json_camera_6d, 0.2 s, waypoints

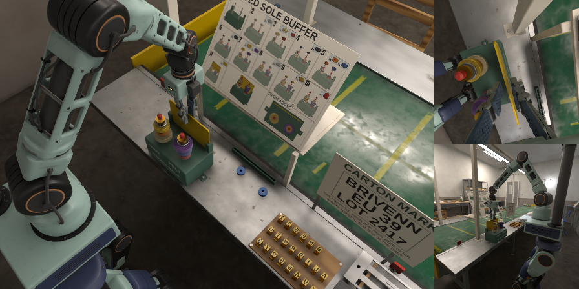R -90 -92 1120, 0 56 83, 71 -59 40, 20. Base. Camera 1060, 0 -57 -82
{"arm": {"position": [-0.090, -0.092, 1.120], "rotation": [-0.708, -0.583, 0.397, 0.706, -0.587, 0.396], "gripper": 0.020}, "base": [0.000, 0.000, 0.000]}

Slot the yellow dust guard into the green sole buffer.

{"arm": {"position": [-0.090, -0.099, 1.110], "rotation": [-0.708, -0.584, 0.398, 0.706, -0.587, 0.396], "gripper": 0.020}, "base": [0.000, 0.000, 0.000]}
